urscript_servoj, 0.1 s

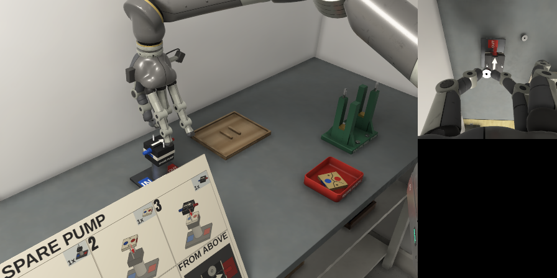R joints 39 64 45 60 -66 84 -172, 742 -224 188, 1 -1 -100, -86 51 -1, 16, tips 0 -22 176, 30 106 171, 0 17 178, -30 100 174. Torso joints 833. Base. Camera 346 670 803, 22 -79 -57, -96 -29 3
servoj([0.6780, 1.1123, 0.7818, 1.0408, -1.1591, 1.4591, -3.0001])
rq_move(228)
set_thumb([0.000, -0.022, 0.176])
set_index([0.030, 0.106, 0.171])
set_middle([0.000, 0.017, 0.178])
set_ring([-0.030, 0.100, 0.174])
set_torso([0.833])
set_base([0.000, 0.000, 0.0000])

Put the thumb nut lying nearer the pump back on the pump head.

servoj([0.6774, 1.1201, 0.7788, 1.0419, -1.1581, 1.4482, -2.9945])
rq_move(253)
set_thumb([0.000, -0.017, 0.174])
set_index([0.030, 0.111, 0.168])
set_middle([0.000, 0.008, 0.175])
set_base([0.000, 0.000, 0.0001])
